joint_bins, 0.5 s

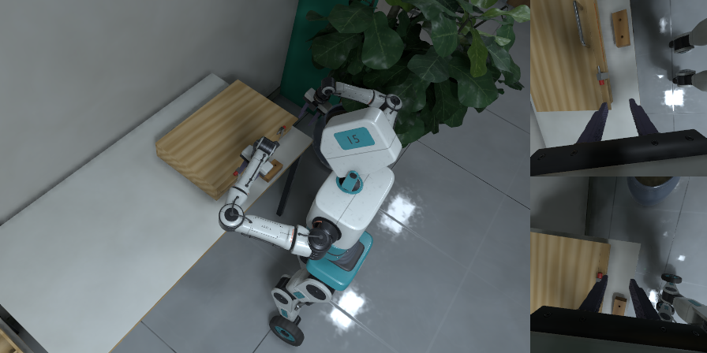R joints 105 80 -92 113 -89 91 126, 430 -401 1022, 21 -1 -98, -98 5 -21, 50. L joints 92 24 -77 106 82 -100 -13, 459 56 1033, 24 -2 -97, -97 5 -24, 50. Torso joints 373. Base. Camera -17 987 2528, 22 -53 -82, -82 -55 13

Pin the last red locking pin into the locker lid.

done
